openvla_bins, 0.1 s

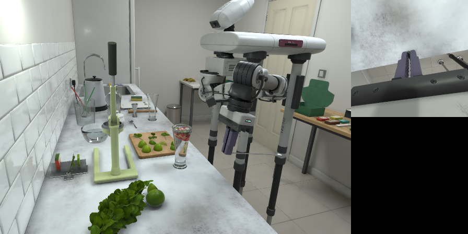R 153 96 690, -20 95 22, -31 -28 91, 6. Base. Camera 1376, 4 -95 -30

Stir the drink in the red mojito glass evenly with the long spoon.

120 120 136 127 148 137 1 128 128 128
